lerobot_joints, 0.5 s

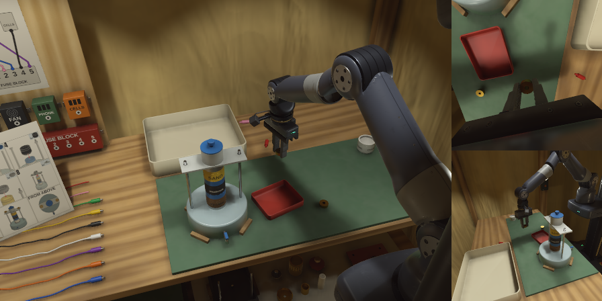R joints -13 62 57 0 62 -96, 634 130 924, 0 0 -100, 95 31 0, 25. Torso joints 582. Base. Camera -299 498 1761, 75 -16 -64, -24 -97 -5
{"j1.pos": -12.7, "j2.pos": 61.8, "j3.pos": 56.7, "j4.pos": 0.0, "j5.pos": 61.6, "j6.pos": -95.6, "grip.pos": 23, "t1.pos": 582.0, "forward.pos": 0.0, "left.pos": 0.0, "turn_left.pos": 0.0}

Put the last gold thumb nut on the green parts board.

{"j1.pos": -8.4, "j2.pos": 68.1, "j3.pos": 56.8, "j4.pos": 0.1, "j5.pos": 54.8, "j6.pos": -78.3, "grip.pos": 19, "t1.pos": 582.0, "forward.pos": 0.0, "left.pos": 0.0, "turn_left.pos": 0.0}
